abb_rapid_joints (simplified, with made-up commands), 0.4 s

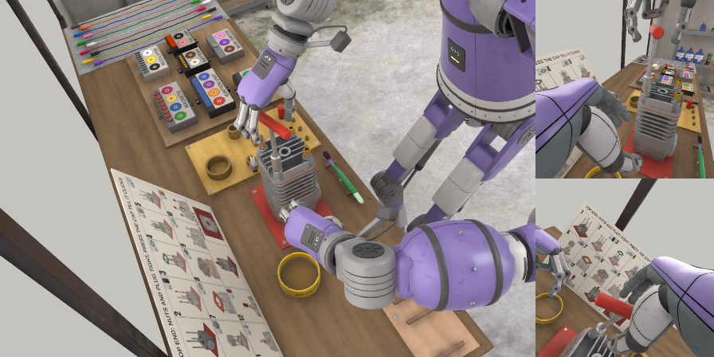R joints 150 15 -118 106 85 -58 84, 495 36 330, -3 0 -100, 99 15 -3, 55, tips 15 12 124, 24 82 125, 6 82 125, -10 41 66. L joints 77 54 -55 81 123 -71 -27, 488 178 214, -40 -48 -78, -64 76 -13, 49, tips 15 -15 124, 24 -78 126, 6 -79 125, -10 -41 66. Torso joints 467. Base. Camera 678 537 891, -18 -57 -80, -89 43 -11
T_ROB_R: MoveAbsJ [150.2,15.4,-118.3,106.1,85.2,-57.6,84.1], v10, fine, tool0;
T_ROB_R: g_MoveTo 54.9;
T_ROB_R: Set_thumb [14.5,11.8,124.4];
T_ROB_R: Set_index [23.6,81.8,125.1];
T_ROB_R: Set_middle [6.0,81.7,125.3];
T_ROB_R: Set_ring [-10.1,40.5,65.5];
T_ROB_L: MoveAbsJ [76.9,54.1,-54.6,81.1,123.3,-70.8,-27.2], v10, fine, tool0;
T_ROB_L: g_MoveTo 48.9;
T_ROB_L: Set_thumb [15.3,-14.7,124.3];
T_ROB_L: Set_index [23.9,-78.4,125.7];
T_ROB_L: Set_middle [6.4,-78.9,125.5];
T_ROB_L: Set_ring [-10.2,-40.6,65.9];
Set_torso [466.5];
Set_base [0.0,0.0,0.0];

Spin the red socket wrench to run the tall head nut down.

T_ROB_R: MoveAbsJ [150.8,16.7,-117.3,109.0,80.0,-58.5,88.2], v30, fine, tool0;
T_ROB_R: g_MoveTo 57.1;
T_ROB_R: Set_thumb [14.5,10.6,124.4];
T_ROB_R: Set_index [23.8,82.2,125.1];
T_ROB_R: Set_middle [6.0,81.9,125.4];
T_ROB_R: Set_ring [-10.2,40.6,65.6];
T_ROB_L: MoveAbsJ [76.8,54.0,-54.7,81.0,123.2,-70.8,-27.3], v10, fine, tool0;
T_ROB_L: g_MoveTo 48.8;
T_ROB_L: Set_thumb [15.3,-14.2,124.3];
T_ROB_L: Set_middle [6.4,-78.9,125.6];
T_ROB_L: Set_ring [-10.2,-40.8,65.3];
Set_torso [467.5];
Set_base [0.0,0.2,0.0];
